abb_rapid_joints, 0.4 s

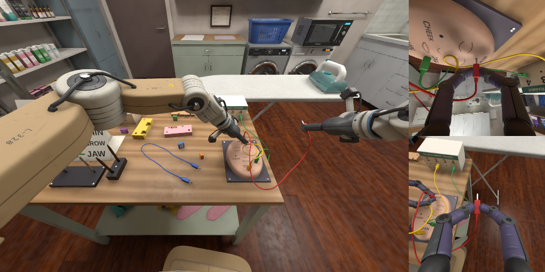R joints 126 56 -111 126 -56 -20 -127, 504 -270 171, 72 19 -66, 25 -97 0, 6, tips 0 -11 146, 0 11 146. L joints 99 1 -103 68 -40 3 15, 536 -84 63, 33 -56 -76, 85 53 -3, 5, tips 0 10 145, 0 -12 146. Torso joints 407. Base. Camera 114 10 460, 72 11 -69, 14 -99 0
T_ROB_R: MoveAbsJ [126.4,55.9,-110.7,125.8,-56.5,-20.5,-127.5], vmax, fine, tool0;
T_ROB_R: g_MoveTo 6.1;
T_ROB_R: Set_thumb [0.0,-11.2,145.8];
T_ROB_R: Set_index [0.0,11.5,146.0];
T_ROB_L: MoveAbsJ [99.2,0.5,-103.1,67.8,-39.9,3.0,15.3], vmax, fine, tool0;
T_ROB_L: g_MoveTo 5.0;
T_ROB_L: Set_thumb [0.0,10.0,145.1];
T_ROB_L: Set_index [0.0,-11.6,146.2];
Set_torso [406.7];
Set_base [0.0,0.0,0.0];

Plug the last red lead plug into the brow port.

T_ROB_R: MoveAbsJ [126.2,55.9,-110.7,125.8,-56.4,-20.5,-127.6], vmax, fine, tool0;
T_ROB_R: g_MoveTo 0.0;
T_ROB_R: Set_thumb [0.0,2.6,139.5];
T_ROB_R: Set_index [0.0,-8.6,136.0];
T_ROB_L: MoveAbsJ [98.5,0.4,-103.5,67.6,-39.3,2.7,15.1], vmax, fine, tool0;
T_ROB_L: g_MoveTo 0.0;
T_ROB_L: Set_thumb [0.0,-16.8,128.3];
T_ROB_L: Set_index [0.0,28.3,118.9];
Set_base [0.0,-0.1,0.0];
